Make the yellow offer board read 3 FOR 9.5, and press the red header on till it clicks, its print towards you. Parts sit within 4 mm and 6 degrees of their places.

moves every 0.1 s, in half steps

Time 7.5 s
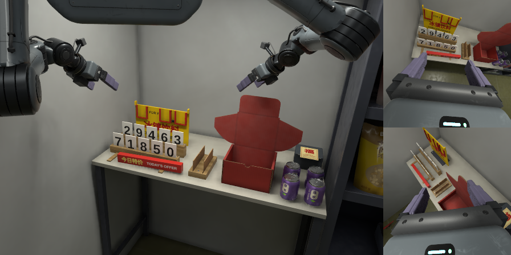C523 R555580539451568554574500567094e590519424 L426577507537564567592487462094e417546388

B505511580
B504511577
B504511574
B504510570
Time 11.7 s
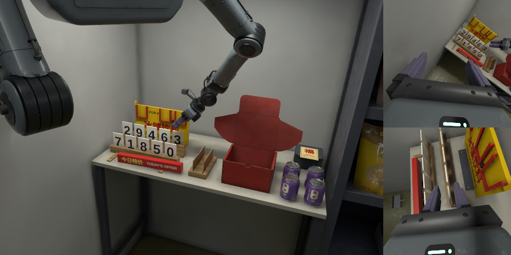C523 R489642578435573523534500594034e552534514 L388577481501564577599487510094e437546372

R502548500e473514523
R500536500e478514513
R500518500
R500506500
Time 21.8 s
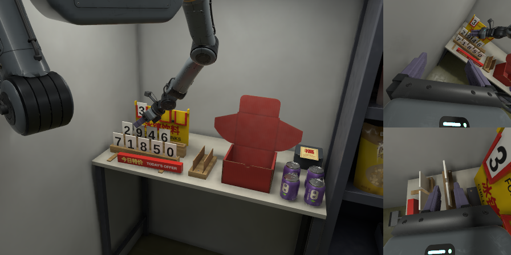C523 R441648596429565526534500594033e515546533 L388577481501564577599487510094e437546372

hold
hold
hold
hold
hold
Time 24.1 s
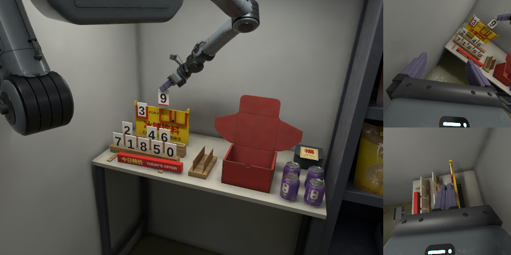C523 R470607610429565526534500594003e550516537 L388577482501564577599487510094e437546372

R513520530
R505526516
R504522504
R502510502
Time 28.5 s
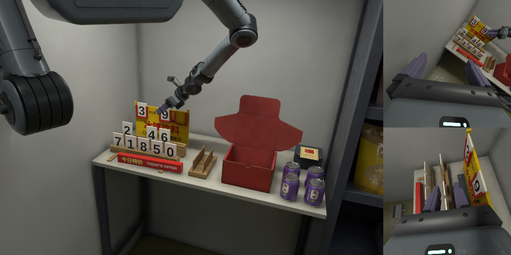C523 R468630588430567526534500594033e549528527 L388577481501564577599487510094e437546372

R487548404
R487554416
R488558430
R492550450
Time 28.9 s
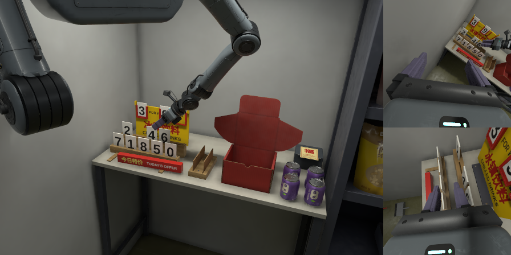C523 R466641569430567526534500594033e549534519 L388577481501564577599487510094e437546372

R495536468
R499520484
R500508494
R502504498
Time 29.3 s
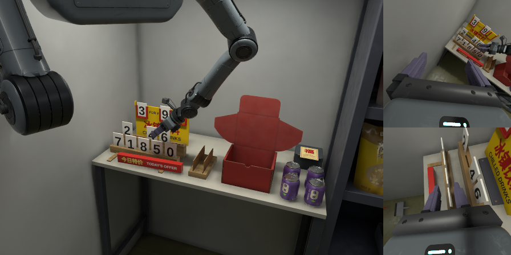C523 R465647565430567526534500594033e547538516 L388577481501564577599487510094e437546372

hold
hold
hold
hold
R500516500
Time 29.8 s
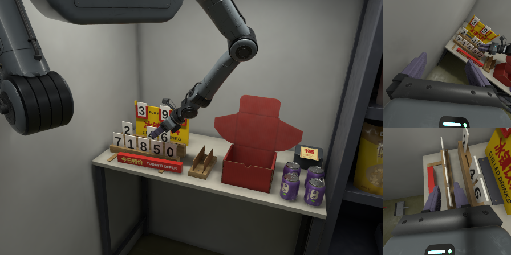C523 R465647564430567526534500594033e546538516 L388577482501564577599487510094e437546372

R500532500
R500536498
R502532500
R502520500
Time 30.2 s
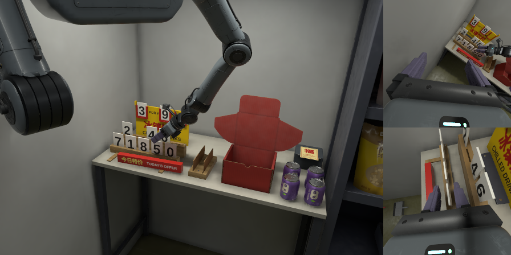C523 R466654564430567526534500594033e541542516 L388577481501564577599487510094e437546372

hold
hold
R500500500498500500466
hold
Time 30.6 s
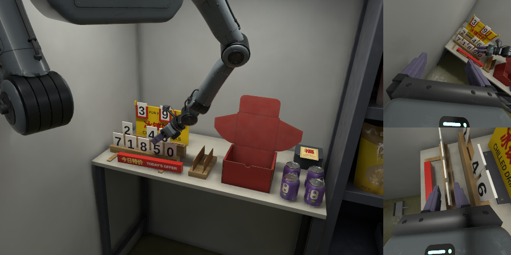C523 R465655564430567525534501594033e541543516 L388577481501564577599487510094e437546372

hold
hold
hold
hold
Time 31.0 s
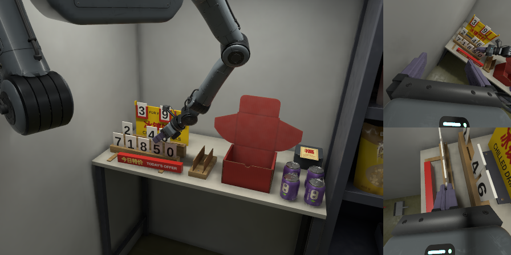C523 R465655564430567525534501594004e541543516 L388577482501564577599487510094e437546372

hold
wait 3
R500478500
R502452502e536472497
R506428508
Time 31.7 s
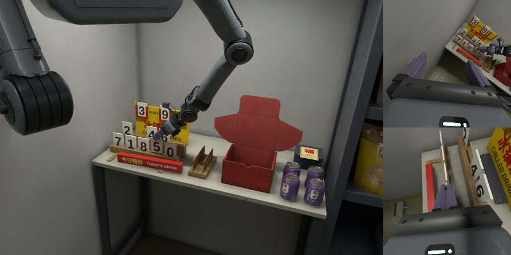C523 R466650565431567525535501594003e545540516 L388577481501564577599487510094e437546372

R506414514
R513404530502500500500
R525406545
R538416559
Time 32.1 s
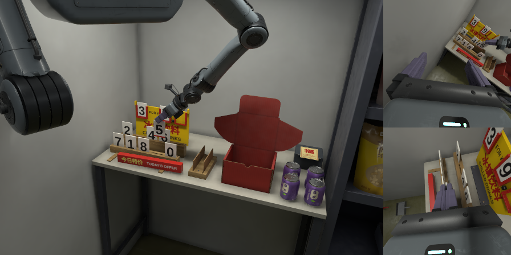C523 R469630571431568526535500594003e556525521 L388577481501564577599487510094e437546372

R548426570
R556432576
R557438578
R557442578e507450528
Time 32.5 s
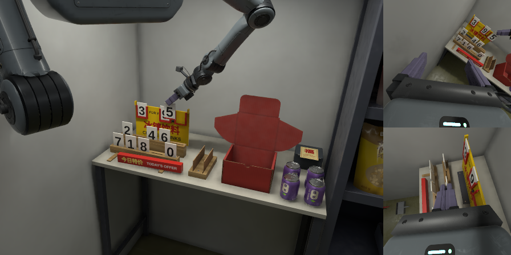C523 R480614587431567525534500594003e560509530 L388577482501564577599487510094e437546372

R554450576
R546472572
R532492565
R519516543
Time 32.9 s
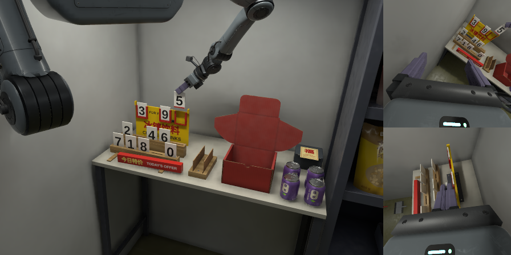C523 R490607603430567525534500594003e559505534 L388577482501564577599487510094e437546372

R509528522
R504522508
R500510502
hold
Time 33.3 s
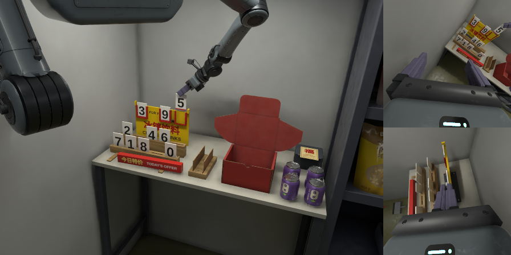C523 R491612606431567526534500594003e556511534 L388577482501564577599487510094e437546372

R500502500
hold
R500500500
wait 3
R500502500
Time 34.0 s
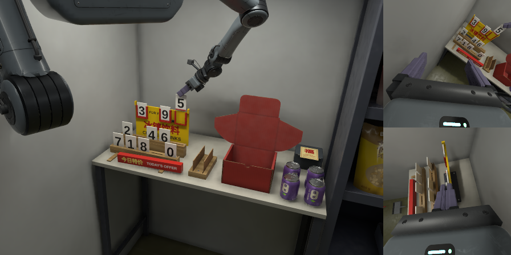C523 R491612606431567526534500594003e556511534 L388577482501564577599487510094e437546372

R500506500
R500508500
R500508500
R500510500
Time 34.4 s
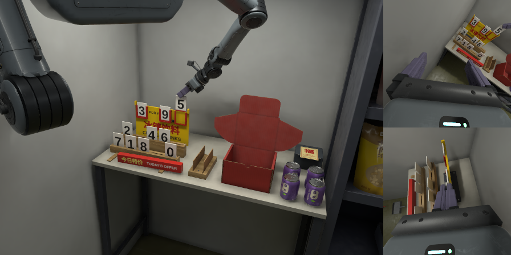C523 R491614606431567526534500594003e555512534 L388577482501564577599487510094e437546372

R500510500
R500508500
hold
R500500500
hold
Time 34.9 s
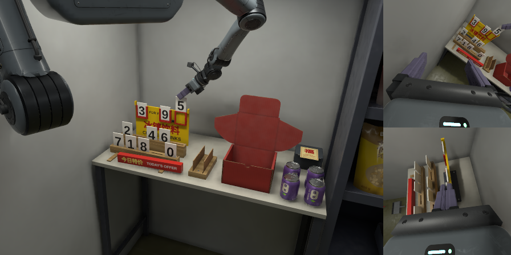C523 R491615606431567526534500594003e554514534 L388577481501564577599487510094e437546372

hold
R500518500
R500538500
R500548500
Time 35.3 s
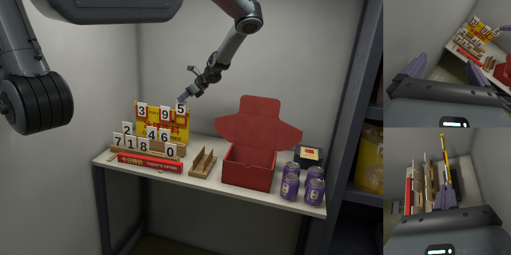C523 R491620606431567525534500594003e552517534 L388577481501564577599487510094e437546372

R500550500
R500546500
R498538498500500500530
R500522500
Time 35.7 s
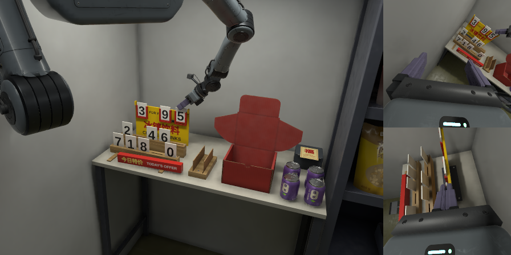C523 R491629606430567526534500594003e546525534 L388577482501564577599487510094e437546372

R500508500
hold
hold
hold
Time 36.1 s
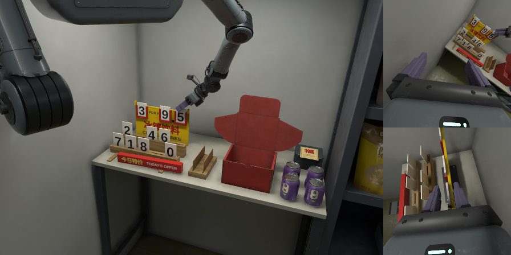C523 R491630606430567525534500594033e545526535 L388577481501564577599487510094e437546372

hold
hold
hold
hold
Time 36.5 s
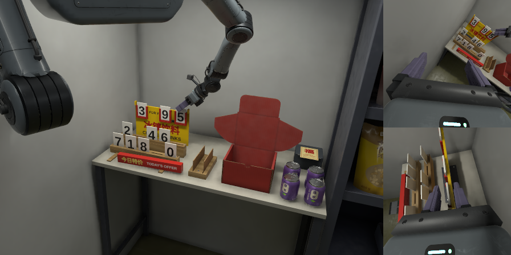C523 R491630606430567525534500594033e545525535 L388577482501564577599487510094e437546372

hold
hold
hold
hold
R500480500
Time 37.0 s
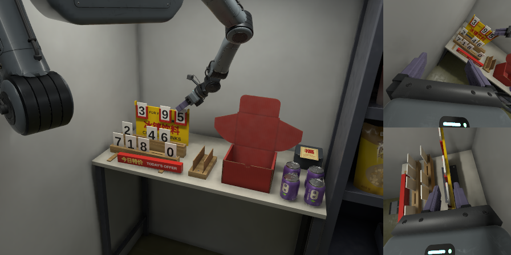C523 R491630606430567525534500594033e545525535 L388577482501564577599487510094e437546372

R498460496500500500522
R491464482
R477480461
R462498435
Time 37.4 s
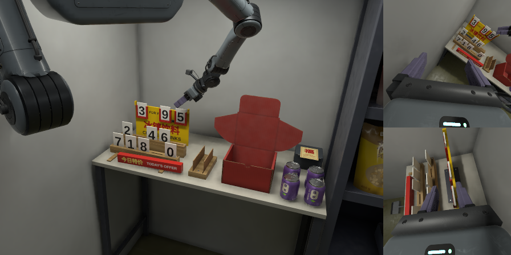C523 R489623602431567525534500594050e552519533 L388577482501564577599487510094e437546372

R451508416500498500500e523498469
R445514406e519506467
R443516402500498498500e515510468
R441518400498498498500
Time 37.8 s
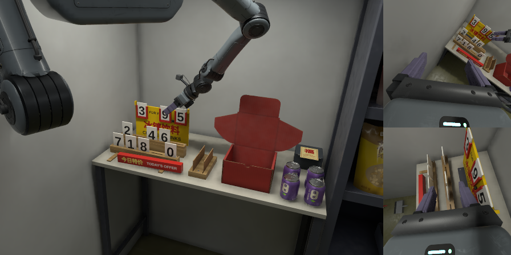C523 R478626582431568525533500594055e557520526 L388577482501564577599487510094e437546372

R441518400
R443526402500498500500
R447534408500496498500
R451544420
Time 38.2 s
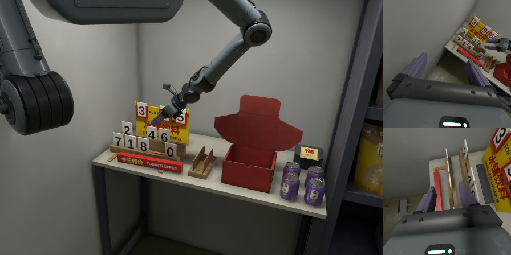C523 R465631560431569523532500595055e556526519 L388577481501564577599487510094e437546372

R458550435
R470546451
R481534471
R490520488
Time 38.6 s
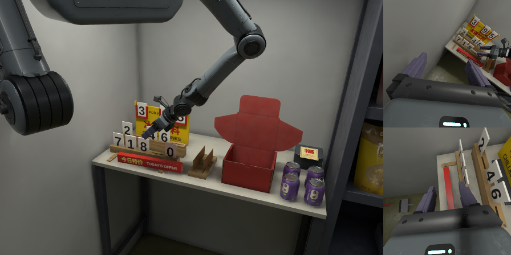C523 R458641549431569523531500595055e551535512 L388577481501564577599487510094e437546372

R496508494
R500502498
hold
hold
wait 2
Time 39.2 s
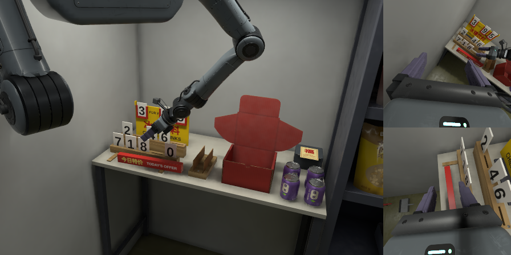C523 R458642548431569523531500595055e551536512 L388577481501564577599487510094e437546372

R500516500
R500534500
R500552500
R500564500
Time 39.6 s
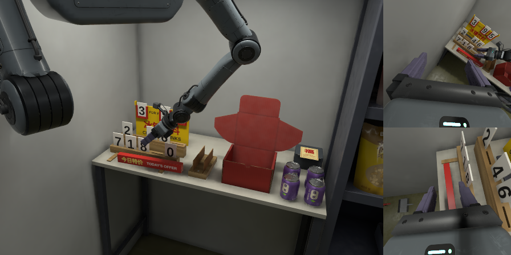C523 R458649548431569523531500595055e547540511 L388577482501564577599487510094e437546372

R500568500
R500568500
R502566500500502500500
R500560498
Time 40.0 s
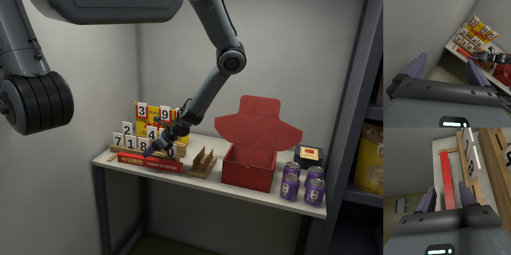C523 R458664549431569523532500595055e535549509 L388577482501564577599487510094e437546372

R500546498
R500532502500500500460
R502518502500500500460
R500508500498500498460
